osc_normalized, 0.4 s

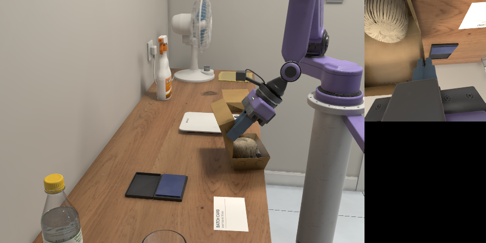R 292 156 125, 62 8 -78, -19 98 -5, 5. Camera 289 1056 538, 14 -91 -39, -99 -15 0

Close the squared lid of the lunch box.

[-0.035, -0.007, 0.008, 0.036, -0.126, -0.001, 0.86]
